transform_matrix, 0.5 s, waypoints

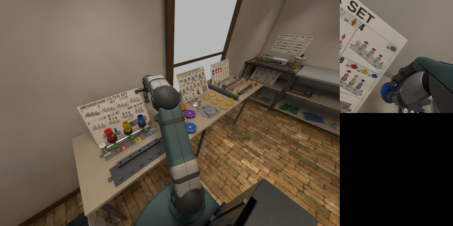R 718 -202 197, 1 0 -100, 95 -32 1, 8, tips 15 35 124, 24 57 125, 6 58 126. Base. Head -38 41. Camera 7 121 709, 60 -47 -65, -62 -79 0
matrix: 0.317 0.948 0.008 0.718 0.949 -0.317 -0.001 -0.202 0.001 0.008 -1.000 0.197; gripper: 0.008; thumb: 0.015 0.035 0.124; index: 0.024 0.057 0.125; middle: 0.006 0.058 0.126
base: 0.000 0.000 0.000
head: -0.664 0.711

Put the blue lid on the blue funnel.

matrix: 0.217 0.976 0.000 0.638 0.976 -0.217 0.003 -0.114 0.003 -0.001 -1.000 0.216; gripper: 0.000; thumb: 0.015 0.047 0.121; index: 0.023 0.052 0.124; middle: 0.006 0.052 0.123
base: 0.000 0.000 -0.001
